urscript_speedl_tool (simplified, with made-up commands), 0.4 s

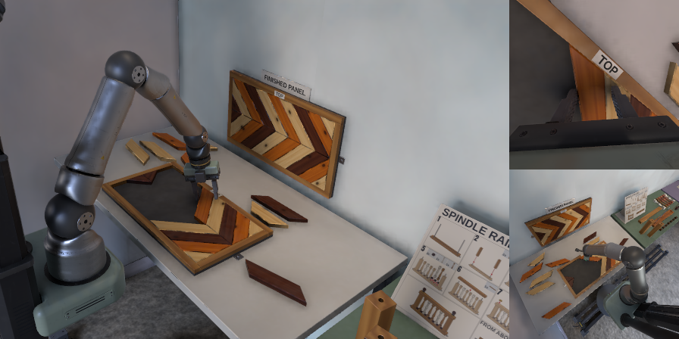R -106 862 1346, 17 98 -1, 98 -17 -5, 53. Base. Camera 888, 3 49 87, 100 -6 0

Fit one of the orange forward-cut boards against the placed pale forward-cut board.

speedl(in_tool([0.003, -0.008, -0.028, 0.02, 0.01, 0.00]), a=5)
rq_move(132)
set_base([0.000, 0.000, 0.000])
